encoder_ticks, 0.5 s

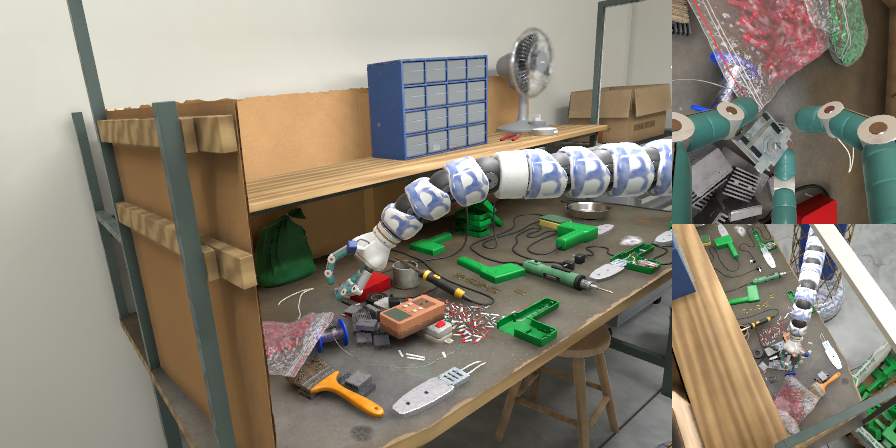R joints -77 31 35 0 -8 -16 71, 991 134 138, 71 3 -70, 36 -88 32, 35, tips 0 -30 147, 15 9 143, -24 14 146. Torso joints 407. Camera 796 1071 555, 19 -94 -27, -98 -17 -9
1172,2401,2441,2051,1955,1869,2852,35,0,-30,147,15,9,143,-24,14,146,407

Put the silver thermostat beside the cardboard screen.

1067,2322,2409,2126,1869,1762,3263,20,0,-21,144,15,9,143,-19,3,143,407
